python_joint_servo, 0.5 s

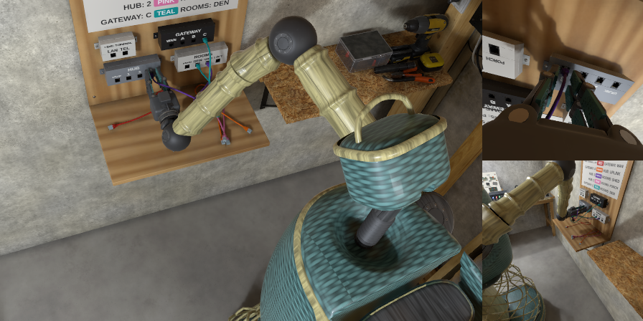R joints 115 -10 32 97 24 88 -31, 880 121 1048, 99 -9 8, 9 100 -1, 23. Torso joints 692. Base. Camera -175 522 2260, 45 -35 -82, -46 -88 12
arm.servo_j([2.011, -0.183, 0.567, 1.700, 0.415, 1.529, -0.545])
arm.gripper.move(0.023)
torso.move(0.692)
base.move(0.000, 0.000, 0.000)

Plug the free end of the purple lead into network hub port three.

arm.servo_j([2.005, -0.149, 0.638, 1.738, 0.549, 1.363, -0.624])
